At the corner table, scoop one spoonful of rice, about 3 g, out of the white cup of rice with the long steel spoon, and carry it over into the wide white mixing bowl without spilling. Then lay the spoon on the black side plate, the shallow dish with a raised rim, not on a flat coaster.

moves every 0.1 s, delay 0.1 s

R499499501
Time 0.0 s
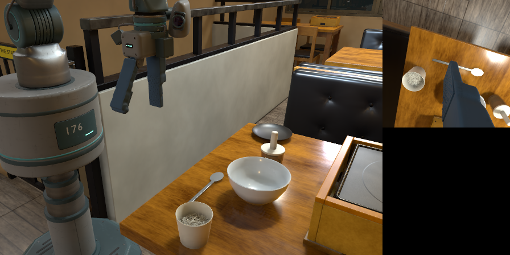C525 R478557404500600500557500582090e421435455

R500500501500499500500
R501502501500497500492
R502504501500494500500
R504508501500490500491
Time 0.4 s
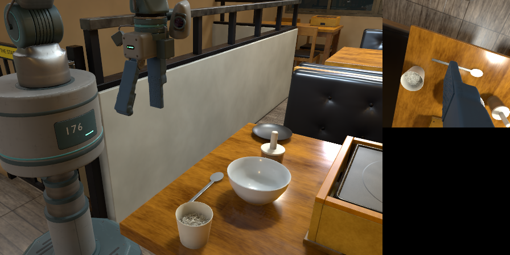C525 R479558405500600500554500584082e421435454

R505511501500487500500
R506513501500484499492
R506514502500483499500
R506515502500483500491
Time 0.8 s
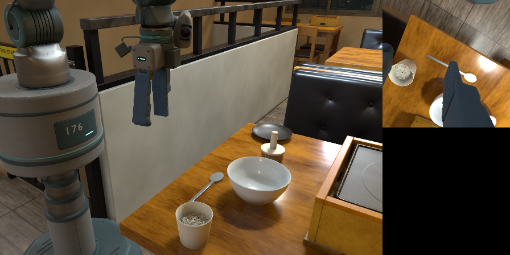C525 R481563405501600500535500593066e425438452

R507515501500482500500
R507515501500482500491
R507514501500483500500
R507514502500483499491
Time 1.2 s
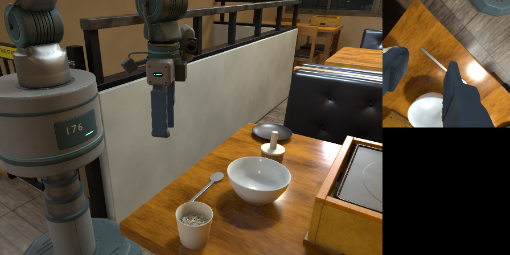C525 R485571405500600500506500600048e431442449

R507515502500483499500
R506515501500483500492
R507515501500482500500
R507515501500482500491
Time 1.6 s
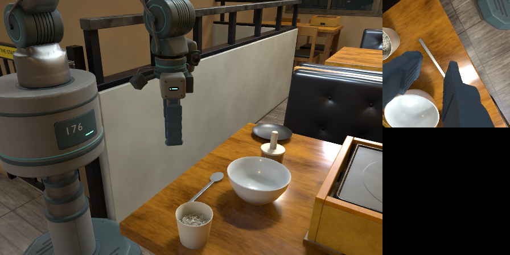C525 R488578405500600500483500599032e434445447

R506514501500483500500
R507514501500483499491
R507515502500483499500
R507515502500483500493
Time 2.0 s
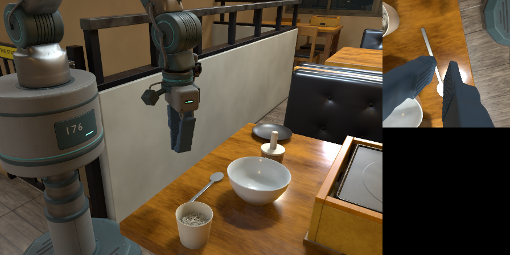C525 R491585405500600500457500590015e439450445

R507515501500483500500
R507514501499483499493
R507516501500483499500
R507519501500484500500
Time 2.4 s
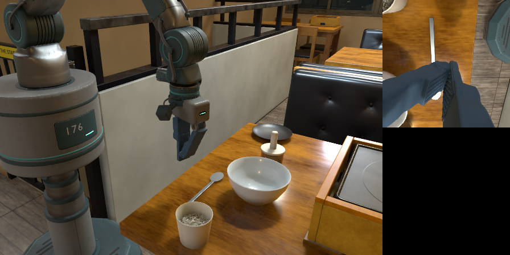C525 R495593406500600500433500574000e445456443

R509524501500487500500
R511527502500489500500
R511527502500491499500
R509525501500493499500
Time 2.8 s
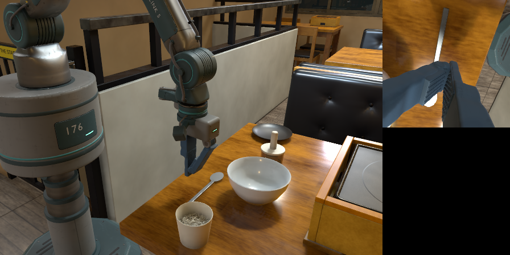C525 R500604406499600501421499561000e452465440

R507519501499495499500
R504513501499496500500
R502506501
hold
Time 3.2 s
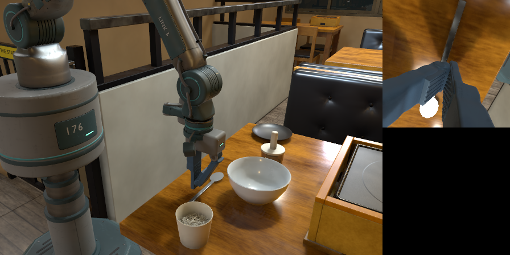C525 R502611406499600500417499556000e455470439

hold
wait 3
R499498500
hold
R499498501
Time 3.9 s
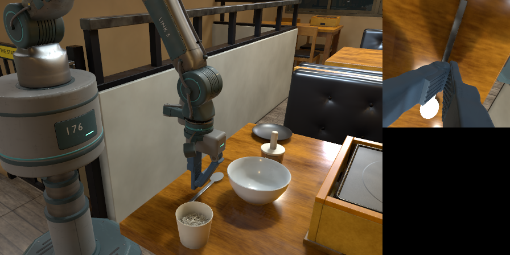C525 R502611406500600500417500556000e455470439

R499498501
hold
R499499500
R500501499
R502502499
R503502499
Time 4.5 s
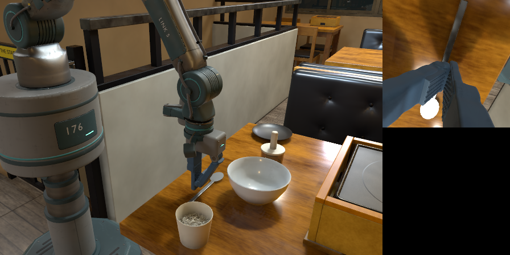C525 R503612406500600500417500556000e455471439

R502502499
R502502499
R502503499
R501503499
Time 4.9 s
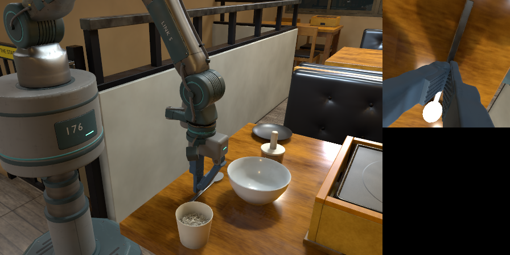C525 R504613405499600500417500556000e456473438

R500503500
R499503501
R499504501
R499503500
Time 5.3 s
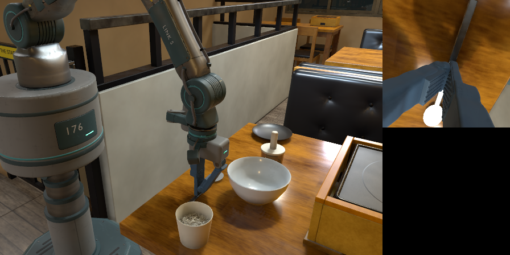C525 R504615405499600500417500556000e457474438

R499499500
hold
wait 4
R495500497
R490500492
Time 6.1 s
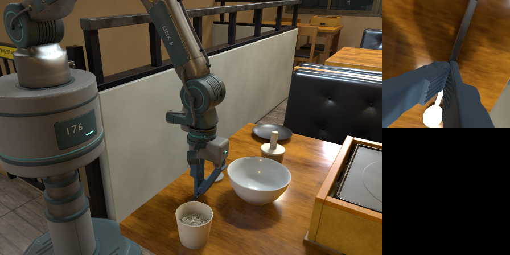C525 R504615405500600500417500556000e457474437

R479501483
R470501475
R466500472
R466500472500500500500
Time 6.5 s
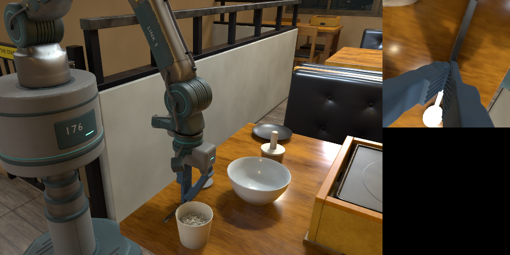C525 R493615395500600500417500556000e451473431

R466500472
R467500473500500500500
R469500475
R472500477
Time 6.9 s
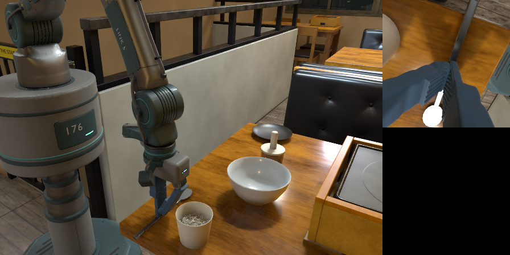C525 R479615384500600500417500556000e443472423

R476500480
R481500485
R489500492
hold
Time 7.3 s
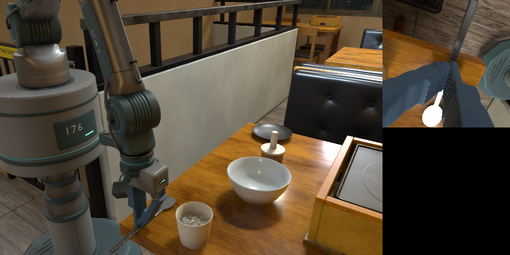C525 R471615377500600500417500556000e438472419

hold
hold
R499496500500500500524
R497493499
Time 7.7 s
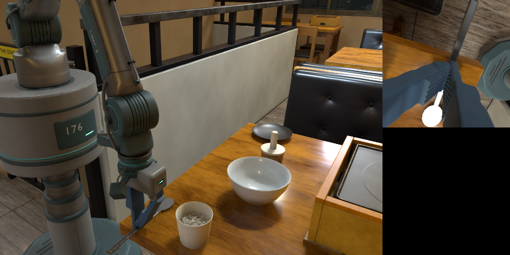C525 R471615377500600500417500556000e438472419

R490492495501501499500
R483495491502502499500
R480499487502501498500
R483503487502500498500
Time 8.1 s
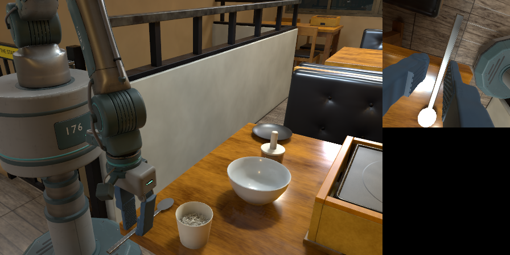C525 R466613374501600502418500558024e434470417

R490509492503500498500
R496515497
R500515500501500499500
R501511500500500500493
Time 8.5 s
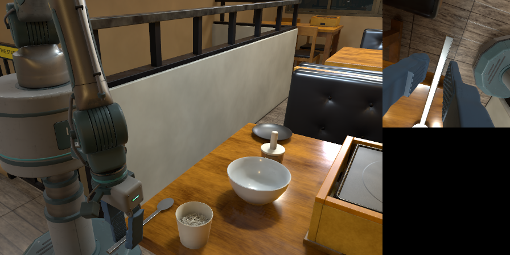C525 R462618370504600506418500558024e431474412

R502506499
R503502499
R503499499
hold
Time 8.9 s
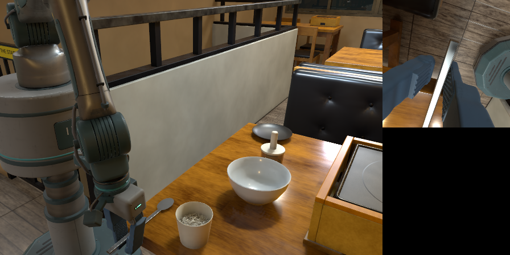C525 R463621369504600506418500558017e432478411

hold
R500499501500500500483
hold
hold
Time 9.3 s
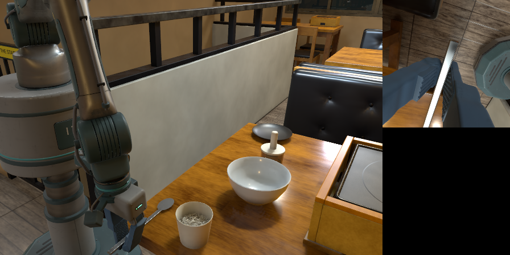C525 R464621369504600506418500558008e432478411

hold
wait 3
R499498502
hold
R500499502
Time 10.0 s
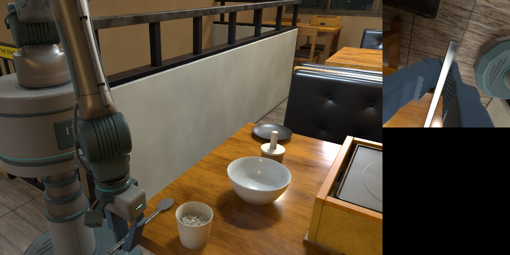C525 R463621369504600506418499558008e432478411

hold
hold
hold
R500493500499500500500
R500486499498501501500
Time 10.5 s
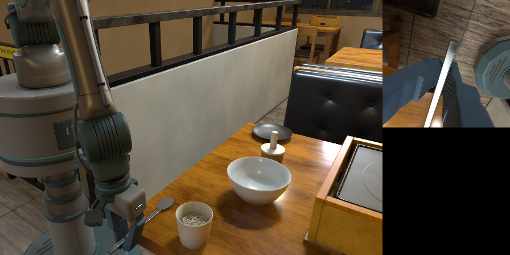C525 R464621369504600506418500558008e432478411

R501475498497501502500
R501467496495501503500
R501459493493502505500
R501456491492503506500
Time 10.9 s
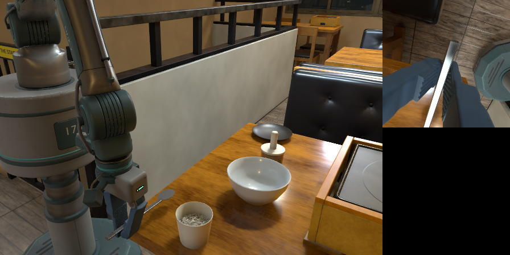C525 R464607367499600498420501560008e431468417

R503458487491505508500
R505462484491507509500
R507467481490508509500
R508471481489508510500
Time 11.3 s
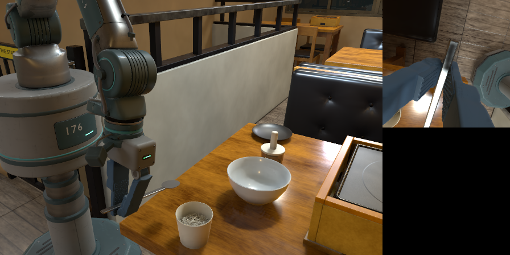C525 R466592361488598487425500566008e432462423

R509472481488509511500
R510473482489509511500
R510476485490508510500
R509480488492506509500
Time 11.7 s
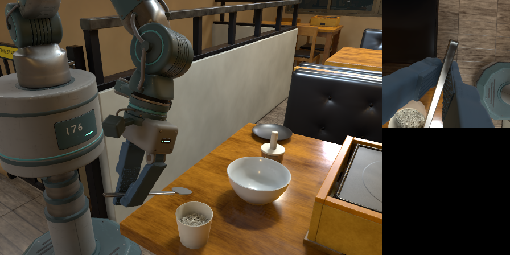C525 R470580352469591474436500576008e439464426

R507485492495504506500
R504491496497503504500
R501495499
hold
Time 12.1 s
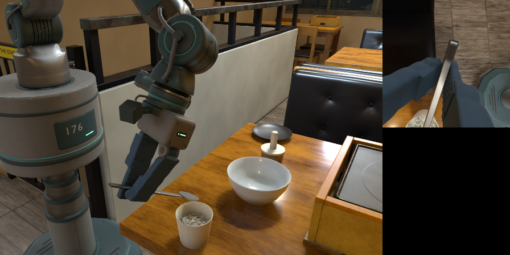C525 R472576349461587471439500580008e442468426

R500498501
hold
R500498502498500502500
R502490506488500514500
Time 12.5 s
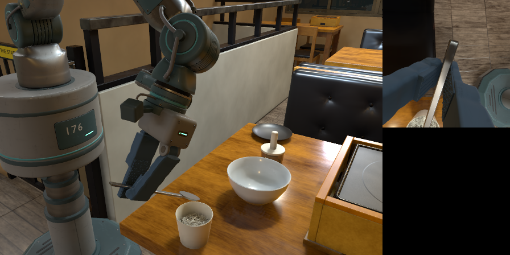C525 R472575349460587470439500579008e442468427

R509480513477500528500
R521477520471500536500
R529483523471500536500
R526496520478500528500
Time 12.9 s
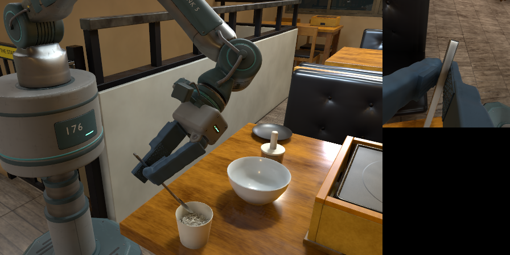C525 R480568356429546446440501580008e461485435

R518508515486499518500
R507514508
R500515503500500500500
R497512500503500495500
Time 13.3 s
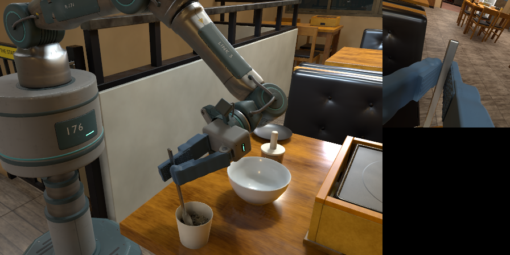C525 R486573360424527441439501579008e468499438

R497509500505500493500
R497507499506500492500
R496508498507500491500
R494512497508500490500
